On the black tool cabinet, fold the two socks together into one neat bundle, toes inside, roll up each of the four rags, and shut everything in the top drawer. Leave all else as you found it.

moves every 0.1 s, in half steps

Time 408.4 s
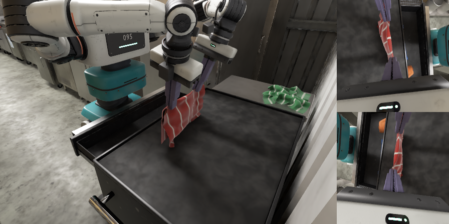C532 R501574374495595531576524440002e430513355 L524573403468595499424475560002e538513478

L500500500
hold
hold
hold
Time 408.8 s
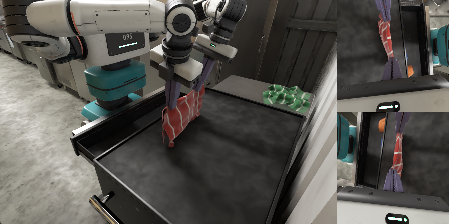C532 R501574374495595531576524440002e429513355 L524574403468595499424475560002e538513478

hold
hold
hold
hold
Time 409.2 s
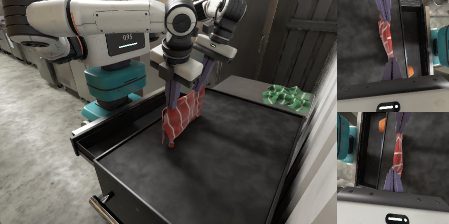C532 R501574374495595531576524440002e429513355 L524573403468595499424475560002e538513478

hold
hold
hold
R507496497496500498500 L507494497497500497500
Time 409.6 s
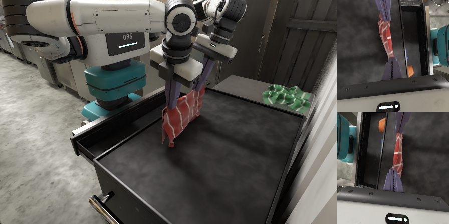C532 R501574374495595531576524440002e429513355 L524573403468595499424475560002e538513478

R515490490493500495500 L517488492495500494500
R524484486492500491500 L527484489492500491500
R530480483491500489500 L532482485493500488500e491482502
R532482482490500488500 L533482484492500486500
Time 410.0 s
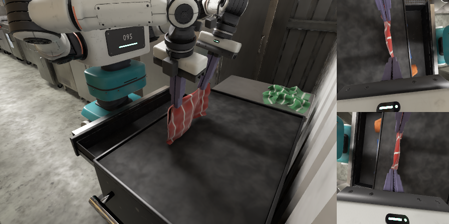C532 R506570371500596526577517438002e431511356 L529570400474596494423483561002e537510479

R532484479489500486500 L533486481490500488500
R531488478490500488500 L535490480490500488500
R531492475490500488500 L534492478490500488500
R534496472490500488500 L536494474490498488500
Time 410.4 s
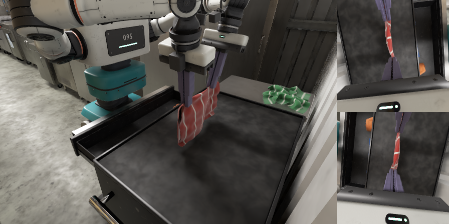C532 R513568367509598519578505438002e432510357 L536568396483598486422495562002e536509479

R537496470490500488500 L536498471491500489500
R538498467490500488500 L539500472493500488500
R538500467490500488500e511496507 L539500471492500486500
R528500475488500489500 L531498475490500488500
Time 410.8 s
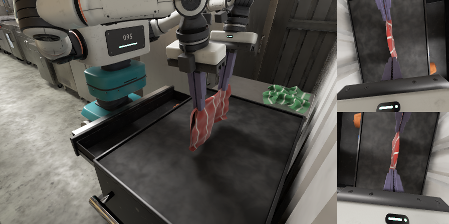C532 R521567360518597512578493438002e434510358 L545567389492598480422506562002e534509476

R519498485490500490500 L519500485491500489500
R500504497496500495500 L503506500496500495500
R485512510501500502500 L486512511501500502500
R474520518505500506500 L475518520504500505500
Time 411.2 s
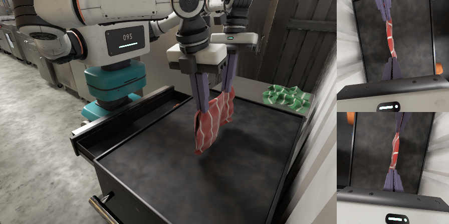C532 R522568359522597509578488438002e433509358 L545569388495597477422511562002e535509478

R466524525506500508500 L469522528505500506500
R467524526508500509500 L469522528508498509500
R469520525509500511500 L470520527510500510500
R470518524510500512500 L470520524512500511500e501502502
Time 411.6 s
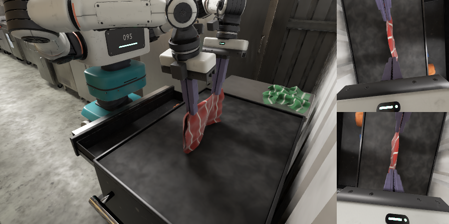C532 R515573365516598514578496438002e430511355 L539573394490598482422503562002e538510481

R472516523510500512500 L472518523510500512500e501502502
R475514517508500509500 L475512520509500511500
R483510514506500508500 L483508517506500508500
R491506508 L492504509504500505500
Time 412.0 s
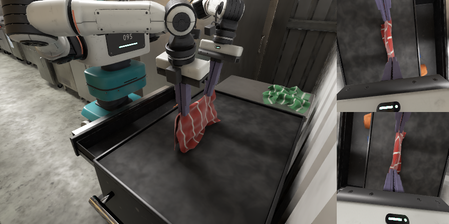C532 R510576369509598520578506438002e429512355 L533576398482598487422494562002e538510481

R495502504
hold
R499498498
hold
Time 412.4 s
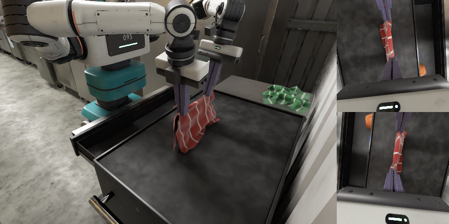C532 R510577369508598520578507438002e429512355 L533576398481597488422492562002e538511481

hold
hold
hold
hold
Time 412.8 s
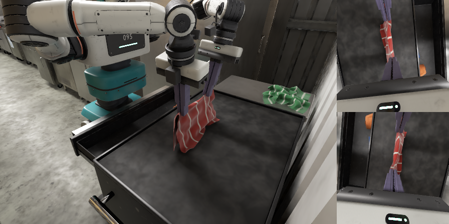C532 R510577369508598521578507438002e429512355 L533576398481597488422492562002e538511481

hold
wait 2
L500500500
R502500496 L502500499
R507502492501500502500 L508502494501500502500
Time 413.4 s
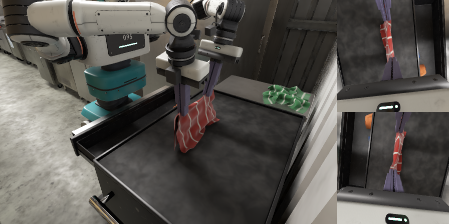C532 R510577369508598521578507438002e430512355 L533576398481597488422492562002e538511481

R514502489503500503500 L515502490503500503500
R519502485504500505500 L520504487505500503500
R520504484503500507500 L520506484505500503500
R519508482502500506500 L519508485504500505500
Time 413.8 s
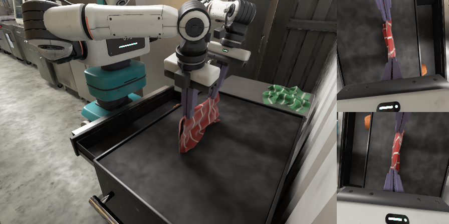C532 R514577365504597524578512438002e436515357 L537577395477597491422488561002e536514475

R517510486503500503500 L518510488504500505500
R512516490 L515516490
R510520490 L511520491
R505524493 L506524495500500497500
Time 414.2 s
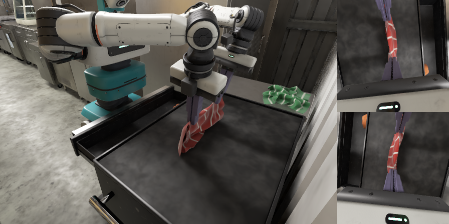C532 R517581363503597525578514438002e441518359 L540581392476597492422485561002e534519469

R502526499496500498500 L503526500499500496500
R496524501495500497500 L498524504496500495500
R491522505496500495500 L492522506495500494500
R491518508 L491518508496500495500
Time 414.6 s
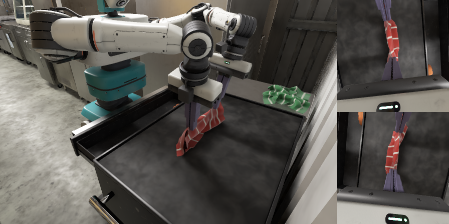C532 R516587364505597522578510438002e438519357 L539587393479597490422490562002e537519473

R492512506497500497500e485492494 L492512506497500497500
R495506504499500498500
hold
hold
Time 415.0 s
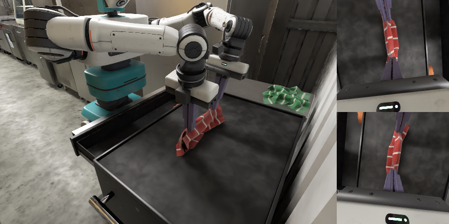C532 R515588365506597521578509438002e436518356 L538588394480597489422491562002e538519475

hold
hold
hold
R502508496499500498500 L503508500499500498500
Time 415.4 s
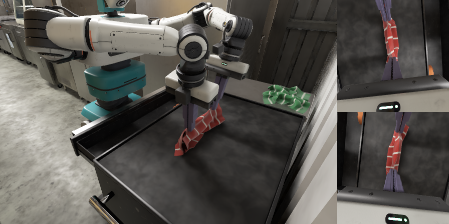C532 R515588365507597521578508438002e436518356 L539588394480597489422491562002e538519475

R505516493497500497500 L506518498497500497500
R508524491496500495500 L511526494496500495500
R511530488495500494500 L514530489495500494500
R516532487494500492500 L514532489497500493500
